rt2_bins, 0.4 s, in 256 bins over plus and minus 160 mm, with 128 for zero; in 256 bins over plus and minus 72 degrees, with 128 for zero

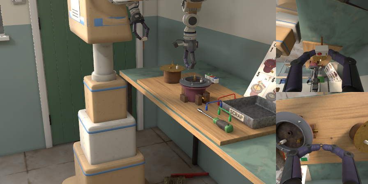R 374 -211 139, -1 -1 -100, 12 99 -1, 4, tips 0 -12 130, 0 8 131. L 332 270 218, 13 -46 -88, 97 26 0, 31, tips 0 24 146, 0 -23 146. Base. Camera -440 -1599 591, 34 88 -34, 93 -37 -1

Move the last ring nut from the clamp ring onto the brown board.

0 163 160 95 128 128 138 255 128 128 128 128 128 128 128 128 128 128 128 128 223 128 128 128 128 128 128 128 128 128
